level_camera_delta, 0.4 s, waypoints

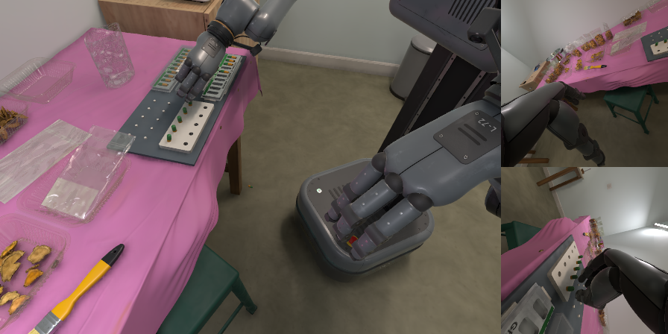R -147 410 558, -61 79 -8, -15 -21 -97, 13, tips 17 32 124, 25 62 125, 6 61 125, -13 40 67. L 153 270 162, 0 100 0, 93 0 37, 96, tips 17 13 122, 29 -106 123, 6 -107 125, -18 -107 121. Camera 1206, 0 78 62, 100 -1 0

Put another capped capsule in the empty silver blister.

R500509501500500500499t500499500i500500500r500500500 L500500500
